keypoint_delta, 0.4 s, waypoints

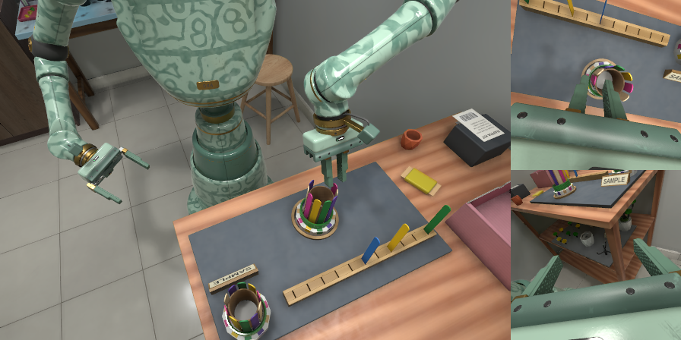R -364 648 439, 85 33 -41, -45 6 -89, 110. L 155 522 354, 16 92 -35, -92 0 -40, 22. Base. Camera 1495, -3 81 59, 100 4 0

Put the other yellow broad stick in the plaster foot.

R500500500 L557481458501499497501499497 B500500500
